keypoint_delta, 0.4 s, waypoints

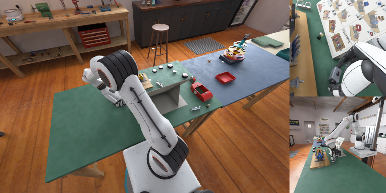R -189 709 488, 0 100 0, 95 -1 -30, 33, tips 21 29 176, 21 104 178, 9 62 106, -14 57 94, -30 55 85. Base. Camera 733, 0 79 61, 100 0 0

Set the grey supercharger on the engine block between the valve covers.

R500501501517500494482500505t500508499i501492499m500500498r500500499l500501498 B500500500
